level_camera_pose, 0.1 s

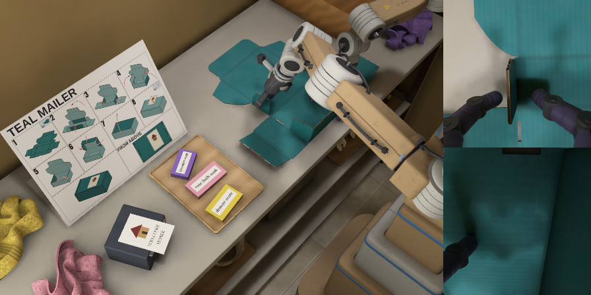R 320 1133 956, -14 98 -13, 71 2 -70, 83, tips 0 -50 145, 0 49 146. L 137 1094 951, -22 95 21, 68 0 74, 31, tips 0 24 146, 0 -24 147. Base. Camera 1150, 1 81 58, 100 -1 0
R580783489486598487571502430083t500500500i500500500 L534773488478595521568500574031t500500500i500500500 B500500500

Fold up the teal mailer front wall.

R580786489487598486572500430068t500506501i500494501 L534774488478595521568500574031
